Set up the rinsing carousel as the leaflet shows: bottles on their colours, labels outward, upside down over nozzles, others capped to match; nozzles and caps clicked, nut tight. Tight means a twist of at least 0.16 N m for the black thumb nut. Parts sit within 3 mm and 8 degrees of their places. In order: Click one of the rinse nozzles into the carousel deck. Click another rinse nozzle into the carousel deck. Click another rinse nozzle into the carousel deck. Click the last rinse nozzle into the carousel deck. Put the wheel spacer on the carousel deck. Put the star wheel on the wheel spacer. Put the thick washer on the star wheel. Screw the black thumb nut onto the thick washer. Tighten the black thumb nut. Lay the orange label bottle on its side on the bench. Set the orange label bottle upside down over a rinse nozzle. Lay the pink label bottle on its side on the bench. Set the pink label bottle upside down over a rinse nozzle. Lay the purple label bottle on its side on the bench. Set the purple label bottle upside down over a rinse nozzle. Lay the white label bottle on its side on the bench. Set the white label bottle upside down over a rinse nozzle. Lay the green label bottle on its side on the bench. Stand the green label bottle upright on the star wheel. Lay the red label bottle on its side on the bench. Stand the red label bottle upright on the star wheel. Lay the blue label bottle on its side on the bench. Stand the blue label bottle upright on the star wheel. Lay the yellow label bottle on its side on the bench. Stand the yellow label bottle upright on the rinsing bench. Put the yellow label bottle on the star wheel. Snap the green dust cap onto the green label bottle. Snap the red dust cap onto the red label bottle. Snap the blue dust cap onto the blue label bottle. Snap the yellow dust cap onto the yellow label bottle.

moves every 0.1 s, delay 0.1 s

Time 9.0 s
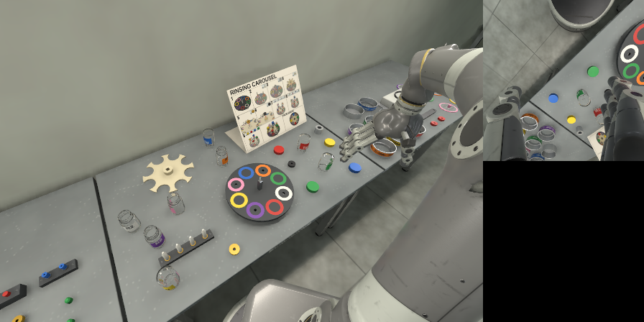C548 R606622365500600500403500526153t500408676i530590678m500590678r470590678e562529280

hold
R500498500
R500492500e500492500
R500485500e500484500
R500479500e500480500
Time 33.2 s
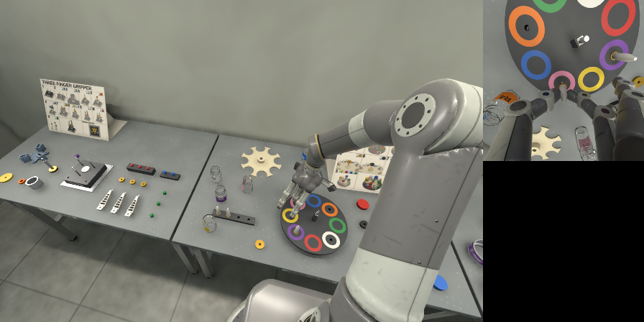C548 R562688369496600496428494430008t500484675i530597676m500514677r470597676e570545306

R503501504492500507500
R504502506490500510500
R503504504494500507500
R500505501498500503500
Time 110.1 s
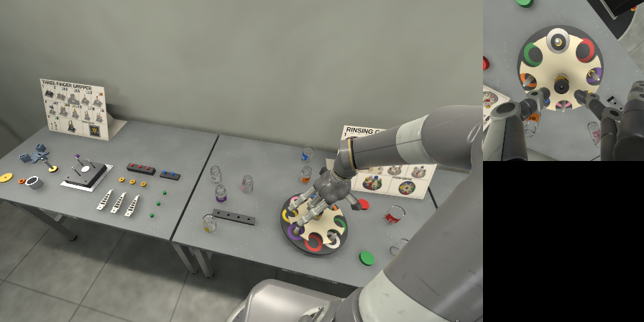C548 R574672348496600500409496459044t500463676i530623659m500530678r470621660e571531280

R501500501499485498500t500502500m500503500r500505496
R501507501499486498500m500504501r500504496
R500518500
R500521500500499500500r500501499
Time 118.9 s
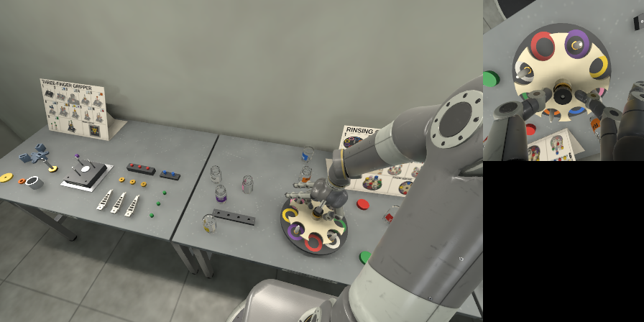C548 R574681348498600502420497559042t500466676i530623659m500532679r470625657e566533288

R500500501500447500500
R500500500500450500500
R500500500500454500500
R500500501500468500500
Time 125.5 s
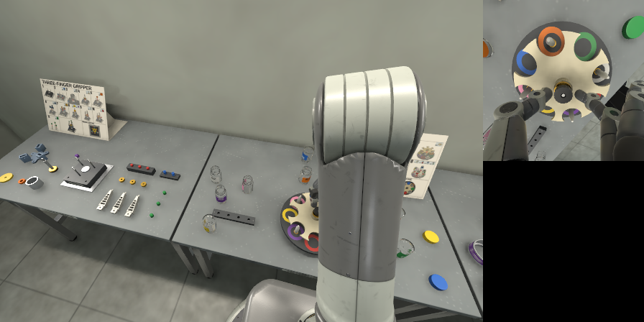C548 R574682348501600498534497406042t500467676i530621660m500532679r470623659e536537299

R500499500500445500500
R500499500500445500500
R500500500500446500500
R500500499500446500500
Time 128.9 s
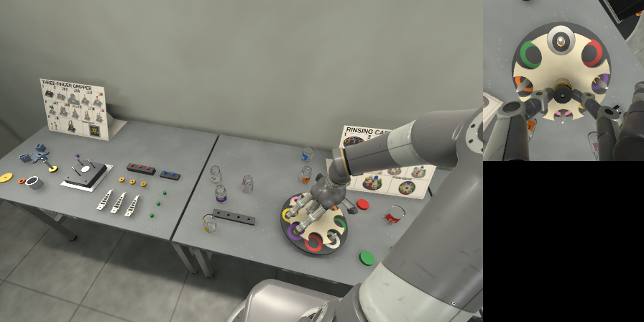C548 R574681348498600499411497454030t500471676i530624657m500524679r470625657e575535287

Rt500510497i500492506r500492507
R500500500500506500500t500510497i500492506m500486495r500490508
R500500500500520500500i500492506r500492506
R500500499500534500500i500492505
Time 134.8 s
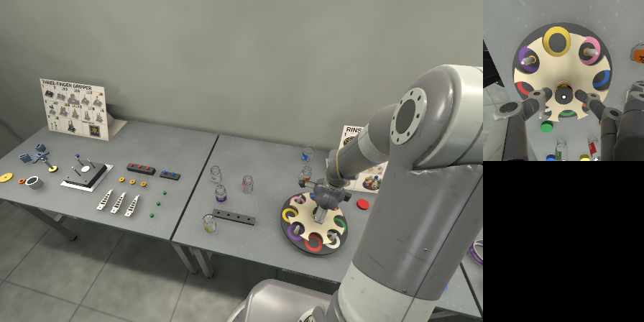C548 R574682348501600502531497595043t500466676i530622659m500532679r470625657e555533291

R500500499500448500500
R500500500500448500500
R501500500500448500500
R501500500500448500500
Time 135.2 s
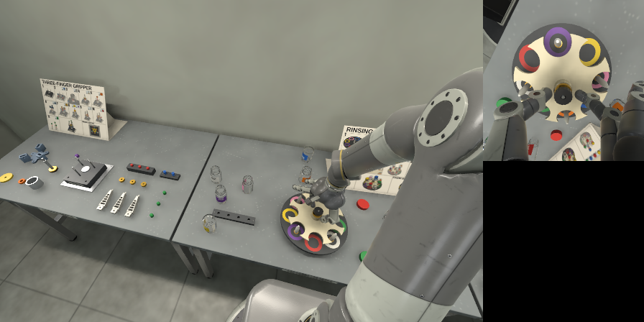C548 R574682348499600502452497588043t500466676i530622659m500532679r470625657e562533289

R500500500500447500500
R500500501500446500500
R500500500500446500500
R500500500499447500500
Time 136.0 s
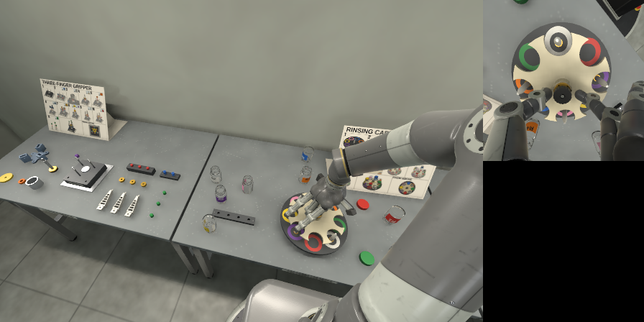C548 R574682348498600499411498455043t500466676i530622659m500532679r470625657e574535287

R500500500500500500500
hold
Rt500505500i500502498m500495500
Rt500506500m500494500
Rm500494500
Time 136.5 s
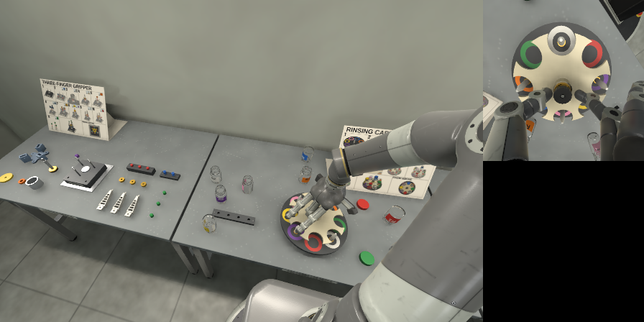C548 R574682348498600499412498453039t500468676i530622660m500530679r470625657e575535287

Rt500506500i500503497m500494500
R500500500t500501500m500494500
Rm500494499
Rt500504498m500496498r500499501
Rt500508498i500501499m500492497r500495504
Rt500512496i500497503m500487495r500493506
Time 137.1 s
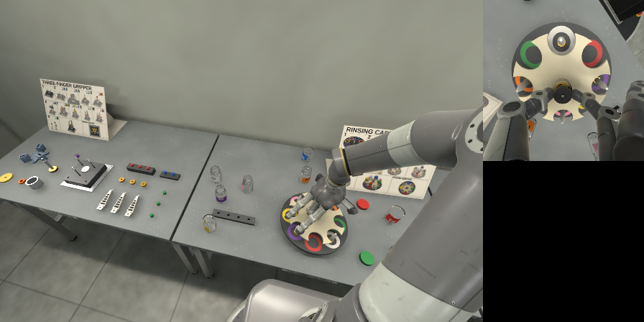C548 R574682348498600499411498454030t500471677i530621660m500524679r470625657e575535287

Ri500493505r500493506
R500500500500502500500i500492506r500492506
R500500500500515500500t500510497i500492506r500492506
R499500500500530500500i500492505r500492506
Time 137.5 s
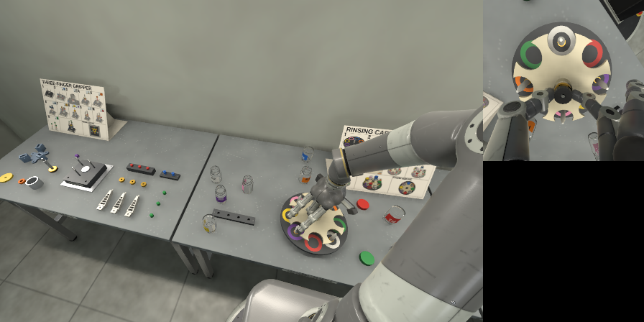C548 R574682348498600499411498455028t500473676i530614666m500524678r470617663e575535287

R499500500500543500500i500493505r500492505
R500500499500552500500i500496502r500492505
R500499499500555500500i500496502r500492505
R499500499500554500500i500499501r500492505
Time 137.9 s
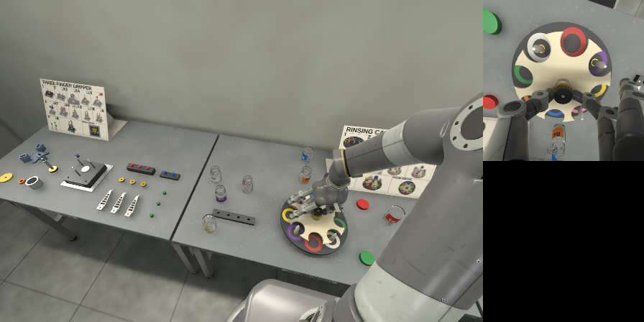C548 R574682348498600500401498516028t500473676i530607671m500524678r470607670e570534288

R499500499500553500500i500496502r500493504
R499499499500553500500
R499500499500552500500i500502499
R499500499500552500500
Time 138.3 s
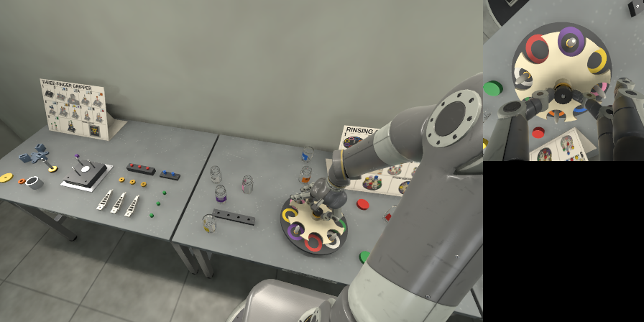C548 R574682348499600502445497584028t500473676i530600675m500524678r470599675e564533289

R499500499500552500500m500486495r500498501
R499500499500552500500
R499500499500552500500
R499500500500552500500
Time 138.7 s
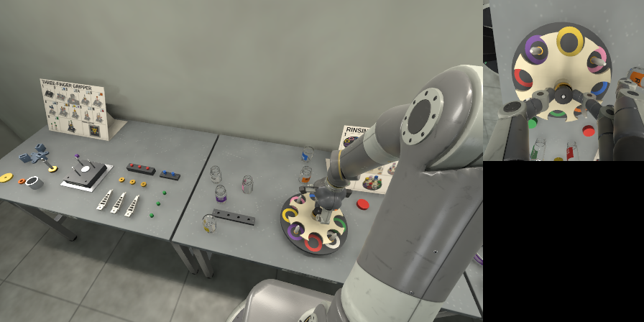C548 R574682348501600503523497597028t500473676i530606672m500524678r470598675e557533291

R499500500500553500500
R499500500500554500500
R499500500500554500500
R499500500500555500500
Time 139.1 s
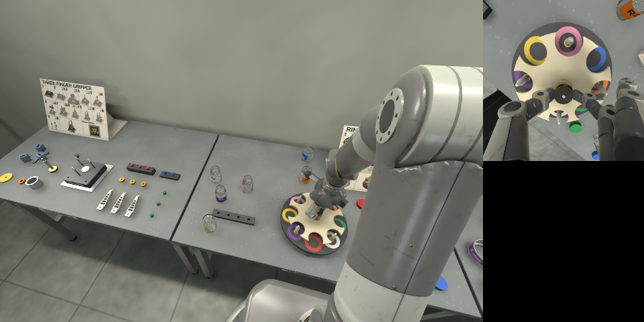C548 R574682348502600501587497549028t500473676i530606671m500524678r470597676e550533293

R499500500500555500500
R499500500500555500500
R499500500500555500500
R500500500500554500500
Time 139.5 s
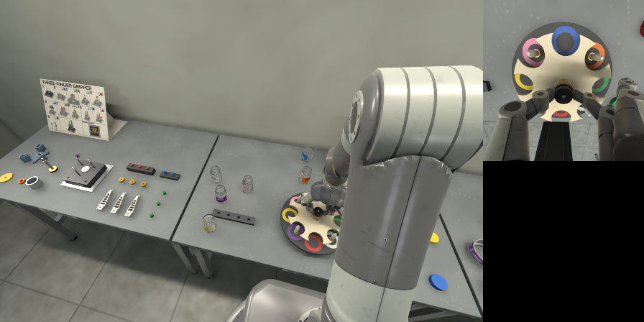C548 R574682348502600499594497467028t500473676i530606671m500524678r470597676e543534296

R500500499500554500500
R500500500500555500500
R500500500500552500500
R500500499500547500500
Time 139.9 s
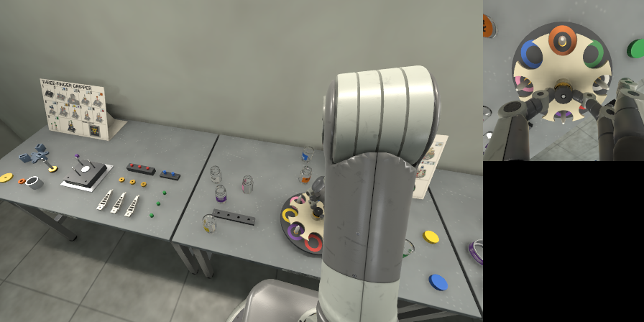C548 R574682348501600498537498407028t500473676i530606671m500524678r470597676e536537299

R500500500500533500500
R499500500500514500500
hold
hold
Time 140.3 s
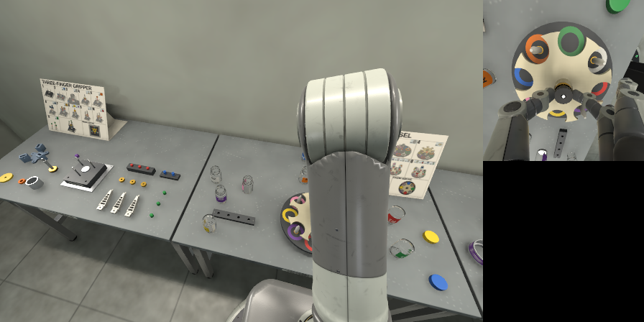C548 R574682348500600498488498401028t500473676i530606671m500524678r470597676e531539301

Rt500506498i500501499m500490497
Rt500502499m500497499
Rt500499500i500501500m500501500
Rt500498500m500502500
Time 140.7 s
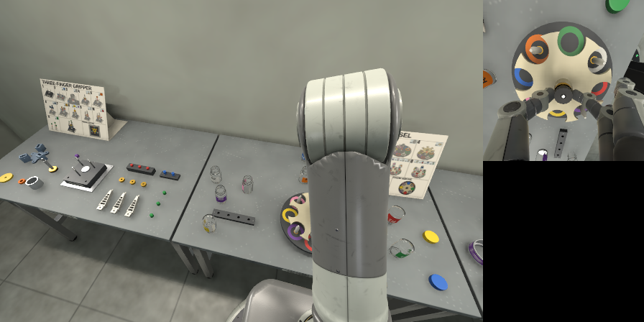C548 R574682348500600498489498401029t500472676i530603673m500525678r470597676e531539301

Rt500497500i500503498m500503500
Rt500495500i500503498m500504500r500502499
Rt500495500i500510493m500505500r500514492
Ri500512491r500520487
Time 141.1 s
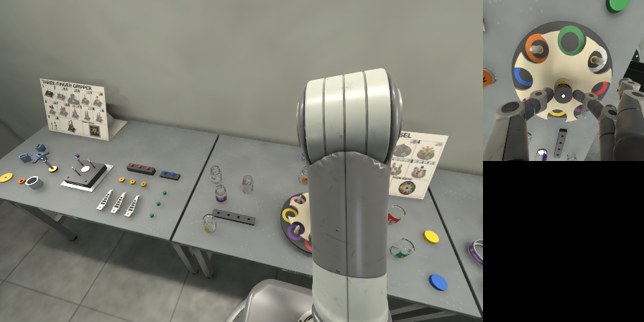C548 R574682348500600498489498401036t500469676i530607671m500528678r470598675e531539301

Ri500511492r500520487
Ri500510491r500514490
R501499500500496500500i500508494r500509492
R501499500500483500500
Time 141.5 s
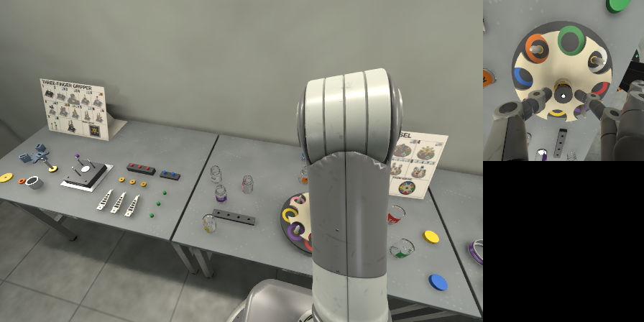C548 R574682348500600498490498401042t500466676i530620661m500531678r470620661e531539301

R500500500500469500500i500505496r500503497
R500500499500456500500r500505496
R500500499500448500500i500501499r500505496
R500500500500445500500r500505496
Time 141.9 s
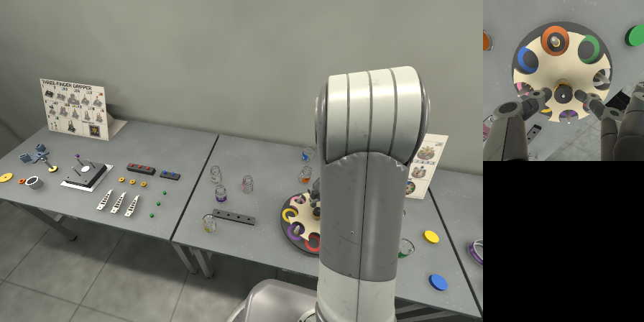C548 R574682348501600498543498410042t500466676i530625657m500531678r470622660e535537299

R500500500500445500500i500501499
R499500500500446500500i500503497
R500499500500446500500
R500499499500445500500
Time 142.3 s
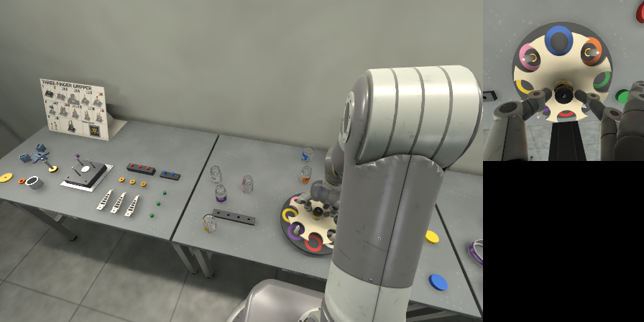C548 R574682348503600499596497473042t500466676i530622659m500531678r470625657e543535296

R500500500500445500500
R500500500500446500500
R500500500500446500500
R501500499500447500500
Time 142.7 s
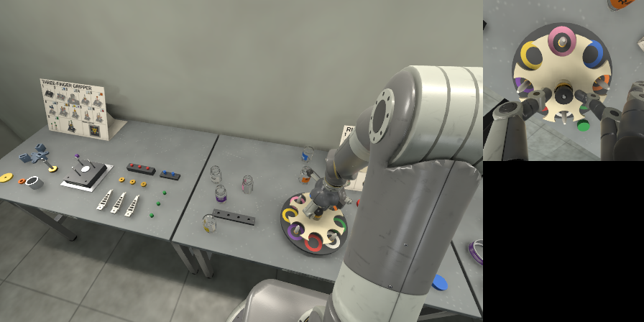C548 R574682348503600502584497555042t500466676i530622659m500531678r470625657e550533293

R501500499500448500500
R500500500499448500500
R500500500499448500500
R500500500500448501500
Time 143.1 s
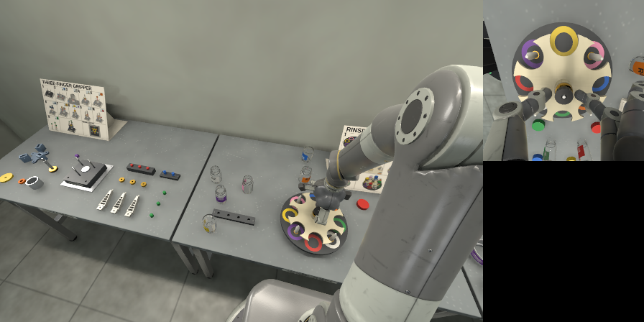C548 R574682348501600502516497599042t500466676i530622659m500531678r470625657e556533291

R501500500500448501500
R501500500500448500500
R500500500500448500500
R500500500500448500500
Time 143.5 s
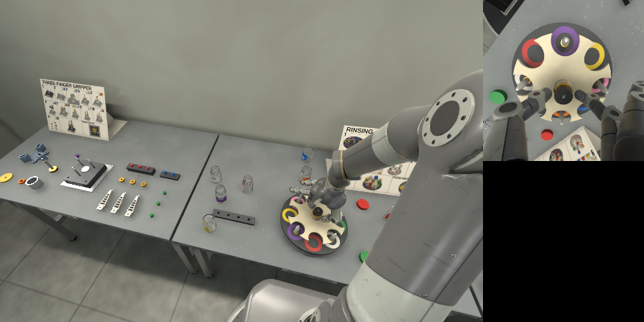C548 R574682348499600502440497580042t500466676i530622659m500531678r470625657e563533289

R500500500500447500500
R500500500500446500500
R500500500500445500500
R500500501500449500500
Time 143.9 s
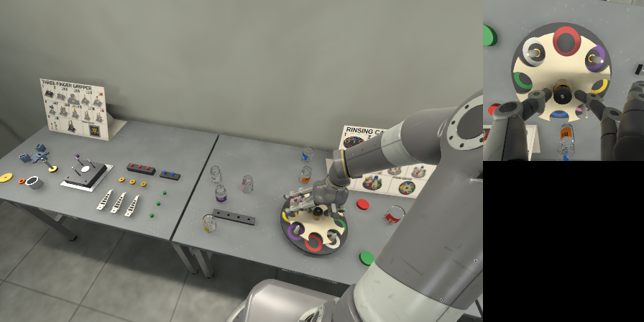C548 R574682348498600500400497508042t500466676i530622659m500531678r470625657e570534288

R500500501500454500500
R500500500500469500500
R500500500500488500500
hold
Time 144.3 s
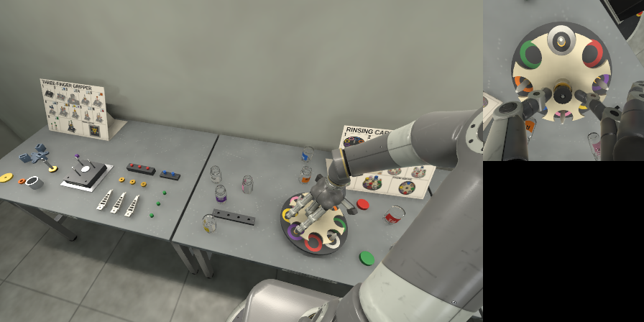C548 R574682348498600499412497452042t500466676i530622659m500531678r470625657e576536287

hold
Rt500502500i500503498m500498500
Rt500505500m500495500
hold
Rt500505500m500495500
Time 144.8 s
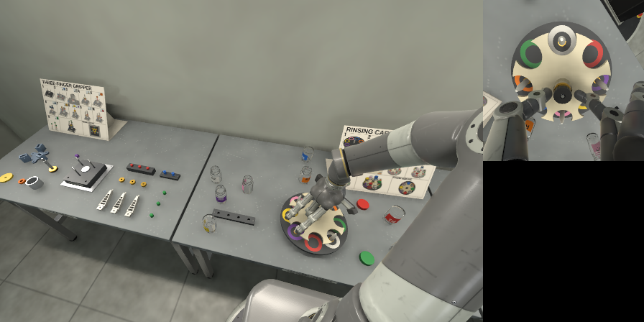C548 R574682348498600499412497452039t500467676i530623658m500530678r470625657e576536287

Rt500505500m500495500
Rt500500499m500495500
Rt500499500m500495500
Rt500505499i500499501m500494498r500499501
Rt500512497i500494505m500486495r500495505
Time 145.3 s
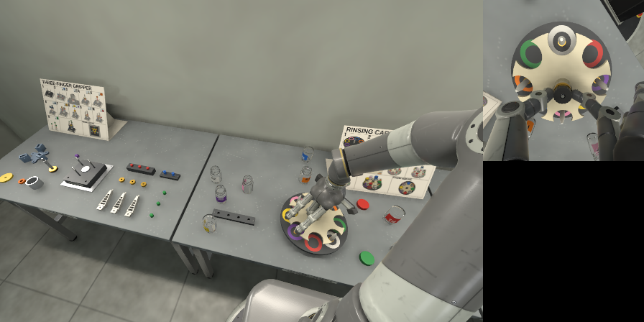C548 R574682348498600499412497453031t500470676i530625657m500524679r470625657e576536287

R501500500t500518494i500493506m500479491r500493506
Ri500492506m500478491r500492507
R500499500500511500500t500517495i500492506m500477491r500490508
R500499500500526500500i500492506r500493505
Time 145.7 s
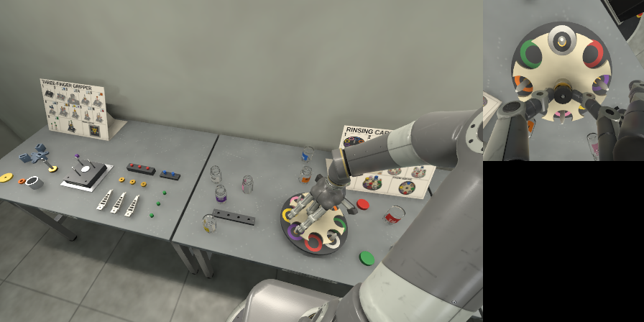C548 R574682348498600499411497455027t500473675i530617663m500523678r470616664e576536287

R500499499500540500500t500516495i500492505r500494504
R500499499500550500500i500492505r500496503
R500500499500554500500i500492505r500496503
R500500499500555500500i500492505r500495503
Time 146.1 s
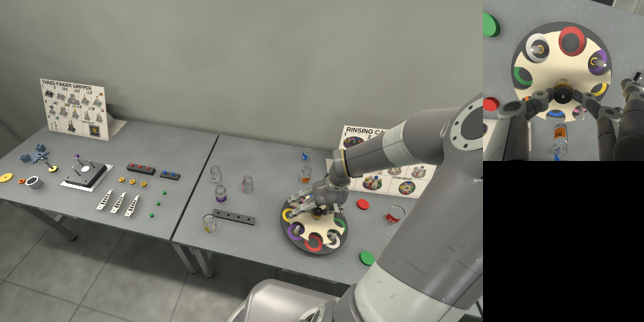C548 R574682348497600501402497519027t500473676i530608669m500523678r470610669e571534288

R500499499500554500500i500492505r500499501
R499499499500552500500i500492504
R499500499500552500500i500494503r500499500
R499499499500553500500i500496502r500499500
